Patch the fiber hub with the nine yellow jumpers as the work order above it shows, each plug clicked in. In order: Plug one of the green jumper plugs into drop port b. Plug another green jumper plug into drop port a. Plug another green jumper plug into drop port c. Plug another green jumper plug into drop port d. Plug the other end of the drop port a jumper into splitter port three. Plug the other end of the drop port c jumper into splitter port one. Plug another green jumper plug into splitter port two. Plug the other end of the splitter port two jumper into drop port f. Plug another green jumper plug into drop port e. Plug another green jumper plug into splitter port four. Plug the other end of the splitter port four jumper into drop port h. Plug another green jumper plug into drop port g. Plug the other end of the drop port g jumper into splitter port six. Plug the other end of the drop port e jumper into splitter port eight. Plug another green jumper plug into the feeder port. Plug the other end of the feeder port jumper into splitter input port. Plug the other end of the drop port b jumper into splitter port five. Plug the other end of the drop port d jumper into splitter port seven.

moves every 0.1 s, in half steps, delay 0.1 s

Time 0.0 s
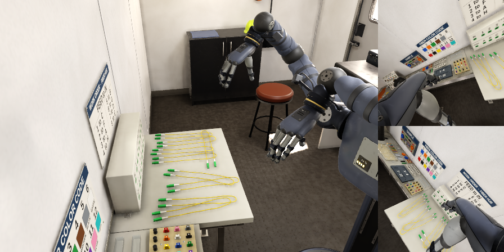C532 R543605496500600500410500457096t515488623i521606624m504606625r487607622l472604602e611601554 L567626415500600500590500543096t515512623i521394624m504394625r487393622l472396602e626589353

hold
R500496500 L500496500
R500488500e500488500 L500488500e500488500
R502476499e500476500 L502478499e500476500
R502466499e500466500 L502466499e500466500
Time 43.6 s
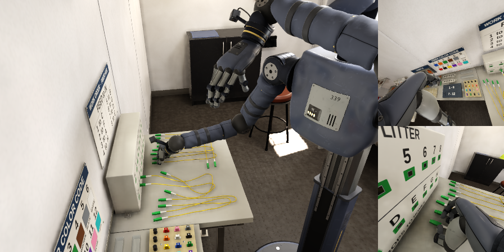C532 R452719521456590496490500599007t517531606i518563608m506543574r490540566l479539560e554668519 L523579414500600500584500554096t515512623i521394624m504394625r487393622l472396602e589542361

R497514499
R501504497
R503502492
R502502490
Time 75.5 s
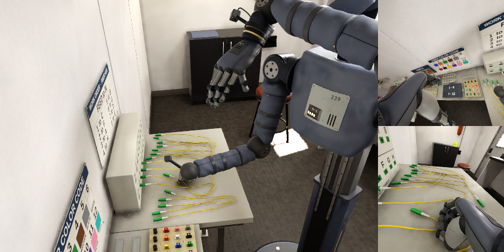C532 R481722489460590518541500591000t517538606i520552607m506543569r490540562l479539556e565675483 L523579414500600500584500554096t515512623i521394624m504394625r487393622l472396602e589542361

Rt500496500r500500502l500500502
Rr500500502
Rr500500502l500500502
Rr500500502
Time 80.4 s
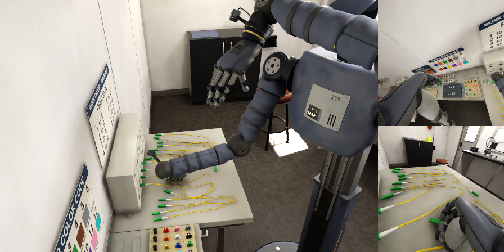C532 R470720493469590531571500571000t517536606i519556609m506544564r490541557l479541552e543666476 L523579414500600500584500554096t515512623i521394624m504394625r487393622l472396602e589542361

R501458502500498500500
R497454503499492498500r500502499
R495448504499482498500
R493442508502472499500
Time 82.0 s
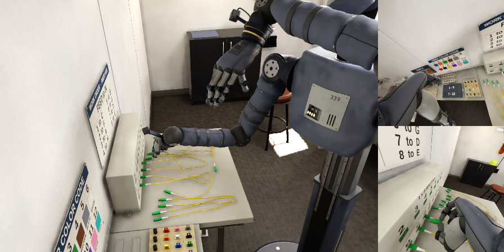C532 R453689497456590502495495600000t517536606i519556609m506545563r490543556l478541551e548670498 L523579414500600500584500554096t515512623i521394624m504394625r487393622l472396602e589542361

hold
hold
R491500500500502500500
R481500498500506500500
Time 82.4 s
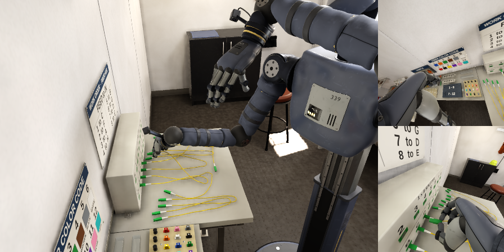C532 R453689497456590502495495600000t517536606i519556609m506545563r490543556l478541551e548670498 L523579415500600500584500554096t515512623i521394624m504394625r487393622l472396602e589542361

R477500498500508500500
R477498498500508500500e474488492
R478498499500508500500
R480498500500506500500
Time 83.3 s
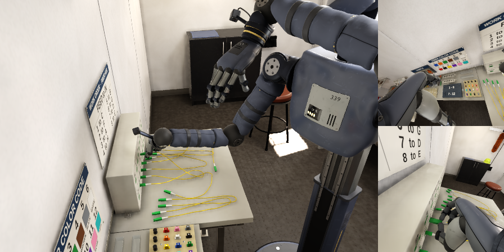C532 R446689496456590505503495600000t517536606i519556609m506545563r490543556l478541551e540666494 L523579414500600500584500554096t515512623i521394624m504394625r487393622l472396602e589542361

R499500498
hold
R497500499
R496500500
R496500500
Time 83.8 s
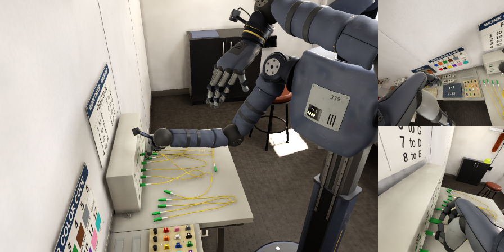C532 R445689496456590505502495600000t517536606i519556609m506545563r490543556l478541551e540666494 L523579414500600500584500554096t515512623i521394624m504394625r487393622l472396602e589542361

R493500499
R493500499
R494500501
R493500499
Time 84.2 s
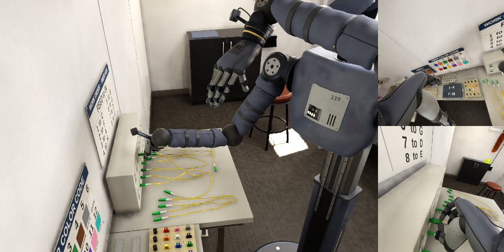C532 R444689496456590505502495600000t517536606i519556609m506545563r490543556l478541551e539665493 L523579414500600500584500554096t515512623i521394624m504394625r487393622l472396602e589542361

R493498499
R490498498
R490500498
hold
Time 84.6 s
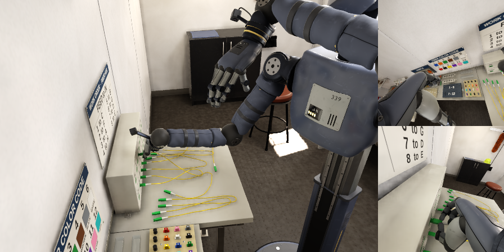C532 R443689496456590505503495600000t517536606i519556609m506545563r490543556l478541551e538665493 L523579415500600500584500554096t515512623i521394624m504394625r487393622l472396602e589542361

hold
hold
hold
R500500500t503516491i503484489
R503500501t501506497i501493496
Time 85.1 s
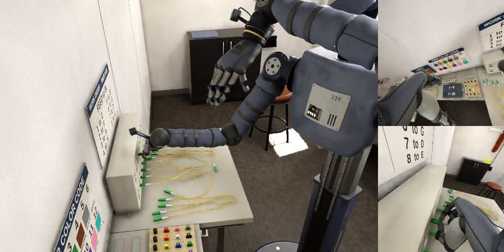C532 R443689496456590505503495600000t517536606i519556609m506545563r490543556l478541551e538665493 L523579415500600500584500554096t515512623i521394624m504394625r487393622l472396602e589542361

R503500501500502500500t500499500i500501500
R504502500500500500500t500498500i500502500
R507504501498494501500t500496500i500504500
R510508502496488500500t500496500i500504500
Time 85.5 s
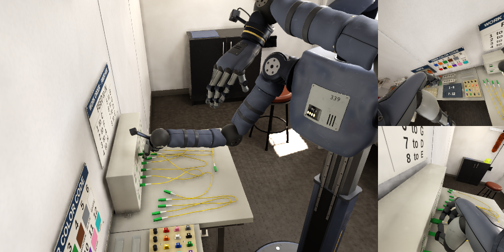C532 R443689496456590505502496600002t517534606i519557609m506545563r490543556l478541551e538665493 L523579414500600500584500554096t515512623i521394624m504394625r487393622l472396602e589542361

R510510502494484501500
R512508501494484501500t500501500i499503499m500499505r500498504l500500503
Ri499501499m500498507l500499503
R502502499t501501500m500499509r500498507l501497504
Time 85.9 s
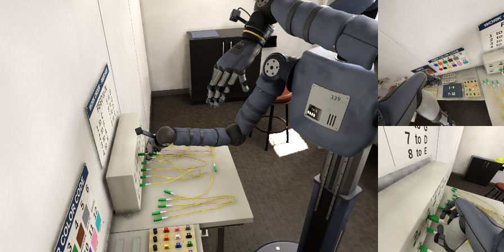C532 R445691496456590497491500600005t517532606i518561609m506544565r490542558l478541552e543668497 L523579415500600500584500554096t515512623i521394624m504394625r487393622l472396602e589542361

Rm500500506r500500504l501498505
Rt501504500i501495500m500501505r500499506l501499505
Rl500500504
Rt500504500i501494500
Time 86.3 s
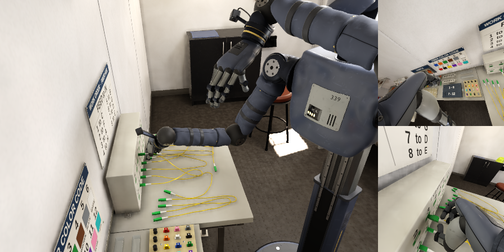C532 R445691496456590497491500600002t518534606i518559608m506543573r490540564l479539558e543668497 L523579414500600500584500554096t515512623i521394624m504394625r487393622l472396602e589542361

Rt500502500i500494499
Ri500495499
Rt500497499i500499499
Rt501502497i501496497m500500499r500500499l500500499
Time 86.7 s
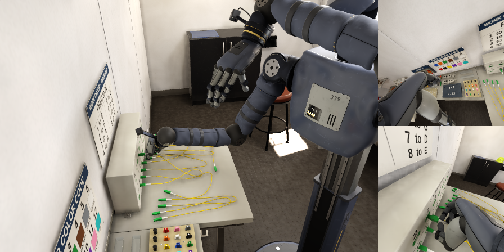C532 R445691496456590497491500600000t517536607i519554608m506544574r490540566l478539560e543668497 L523579415500600500584500554096t515512623i521394624m504394625r487393622l472396602e589542361

Rt501507495i502492495m500500497r500500497l501500497
Rt501510495i502490494
Rt501510495i502490494m500500497r500500497l501501497
R500498500500498500500t501510495m500500497r500500497l501501497
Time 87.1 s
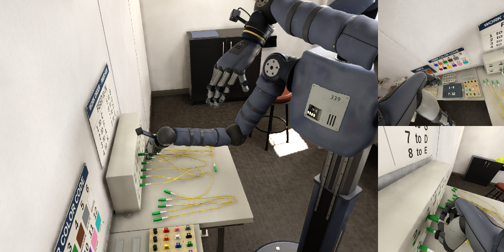C532 R445691496456590497491500600000t518537605i520552607m506544571r490540563l479539557e543668497 L523579415500600500584500554096t515512623i521394624m504394625r487393622l472396602e589542361

R496498500i501490495m500500497
R493498499m500500497r500500497l500500498
R488496497t501510496m500500497r500500497l500500498
R485498496
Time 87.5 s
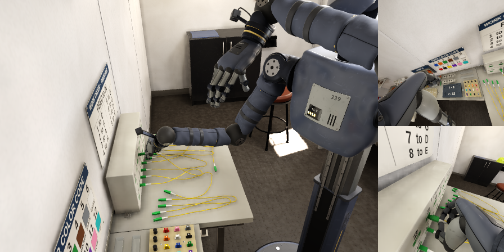C532 R445691496456590496491500600000t518537604i520552607m506544568r490540560l479540554e543668497 L523579415500600500584500554096t515512623i521394624m504394625r487393622l472396602e589542361

R482500495m500500497r500501498l500501498
R479500492
R476498491
R476498491m500501498r499501499l500501499
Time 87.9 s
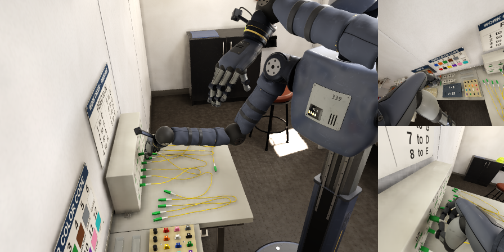C532 R444691496456590496491500600000t517538604i520553608m506544564r490541558l479541552e542667497 L524579415500600500584500554096t515512623i521394624m504394625r487393622l472396602e589542361

hold
R481496491 L494502496
Rr500501499
R481496493
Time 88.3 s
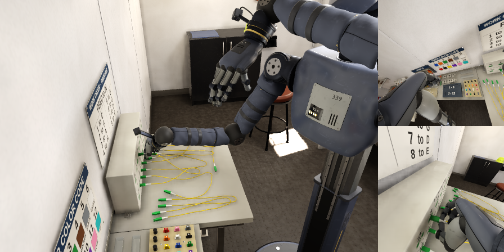C532 R443691496456590497492500600000t517538605i520553608m506545563r490541557l478542551e541667496 L524579415500600500584500554096t515512623i521394624m504394625r487393622l472396602e589542361

R488498497
R497498499
R503498501t501505498i501494497
R503500501t499500500i500499500
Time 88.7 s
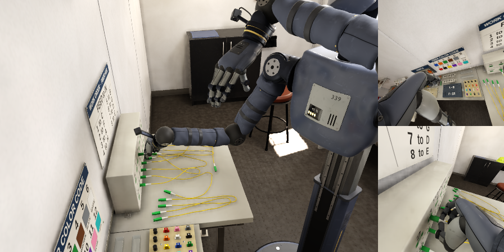C532 R444691496456590496491500600000t517538605i520553608m506545563r490542556l478542551e542667497 L523579414500600500584500554096t515512623i521394624m504394625r487393622l472396602e589542361

R502498499t499499500i499501500 L500500500
R504494498t499497500i499503500
R509484500t500496499i500503499
R517470503t500493501i500509499m500499503r500499502l500499501e503500512 L500500500
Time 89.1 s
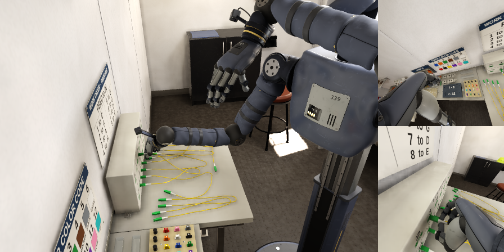C532 R444690496456590496490500600000t517535605i519556609m506545563r490542556l478542551e542667497 L523579414500600500584500554096t515512623i521394624m504394625r487393622l472396602e589542361

R531468505t501495501i499508499m500499507r500497503l500499504e511506515
R548476504t501498501m500498507r500499506l500499503e528514513
R560492514i499501500m500499507l501499505e545518521
R564508534500498500500m500500505r500500503l500500503e561518536
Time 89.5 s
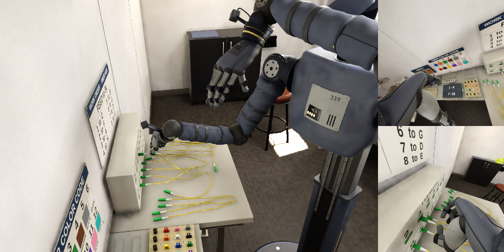C532 R452684497456590496490500600008t517530606i518564607m506543569r490540561l478540554e546669500 L523579414500600500584500554096t515512623i521394624m504394625r487393622l472396602e589542361

R548524557499494498500r500500502l500500503e561514551
R517536580499490498500r500500502l500500502e546504560
R484538593500490500500m500500501r500500502e522494561
R458530595500490500500r500500502e497484554
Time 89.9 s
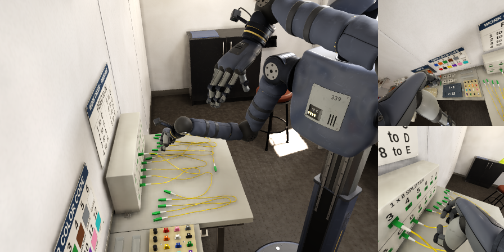C532 R460690511457590493485500599007t518531606i518563608m506543573r490540564l478540558e558672510 L523579414500600500584500554096t515512623i521394624m504394625r487393622l472396602e589542361

R443526586500490500500r500500502e478480543
R438530575500490500500l501499501e469478534
R452546553501492502500 L501500497
R477568526
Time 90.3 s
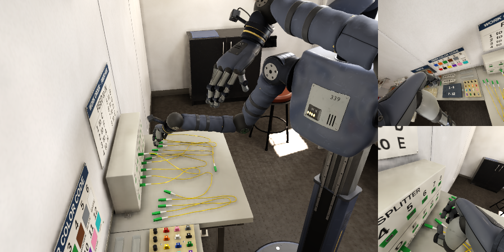C532 R448697529457590490478500597007t518531606i518563608m506543574r490540566l479539559e555668520 L523579415500600500584500554096t515512623i521394624m504394625r487393622l472396602e589542361

R494574507
R501560497
R502538495
R501516497
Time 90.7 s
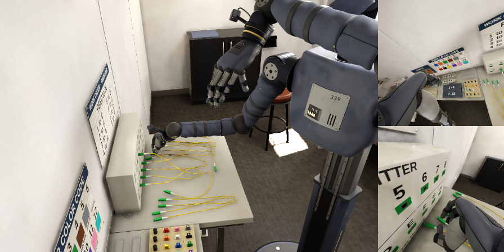C532 R446711531457590490477500597007t518531606i518563608m506543574r490540566l479539559e554668519 L523579414500600500584500554096t515512623i521394624m504394625r487393622l472396602e589542361

hold
R500500500
hold
R496506500499502498500
R486516498499504498500
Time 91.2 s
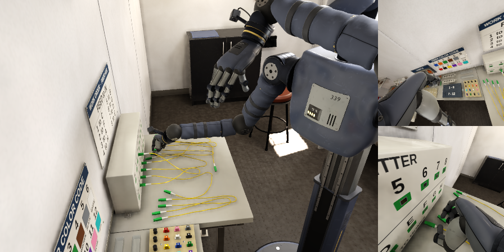C532 R446713531457590490477500597007t518531606i518563608m506543574r490540566l479539559e554668518 L523579414500600500584500554096t515512623i521394624m504394625r487393622l472396602e589542361

R478524495500506500500
R480528494500506500500
R485528496
R493526499500502500500
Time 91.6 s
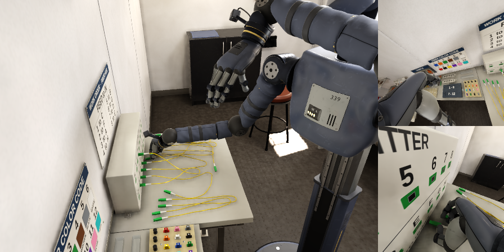C532 R442718530457590491481501598007t518531606i518563608m506543574r490540566l479539559e549667514 L523579414500600500584500554096t515512623i521394624m504394625r487393622l472396602e589542361

R497518499
R501508497
R502502495
R504500489
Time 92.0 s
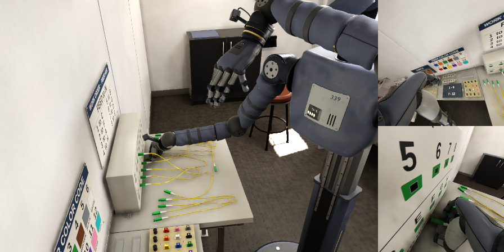C532 R441722530457590491481501598007t518531606i518563608m506543574r490540566l479539559e547667513 L523579415500600500584500554096t515512623i521394624m504394625r487393622l472396602e589542361

R506500484e504502500
R505500482
R504502489
R502504499
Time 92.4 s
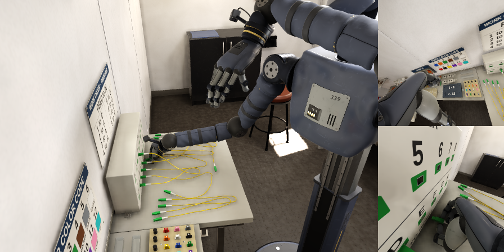C532 R442722527457590491481501598007t518531606i518563608m506543574r490540566l479539559e548667512 L523579414500600500584500554096t515512623i521394624m504394625r487393622l472396602e589542361

R500506504
hold
hold
Rt500504500i500496500
Ri500495500
